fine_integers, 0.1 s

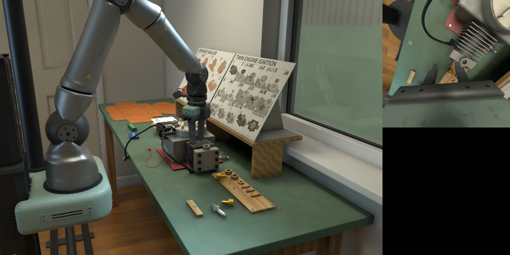R 459 87 151, 0 0 -100, 80 59 0, 43. Base. Camera 42 -991 539, 33 90 -29, 94 -35 0
45918,8707,15140,-14142,-28024,-40,4324,0,0,0

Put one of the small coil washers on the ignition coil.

48711,3616,13840,-11677,-29228,-52,4324,0,16,-3
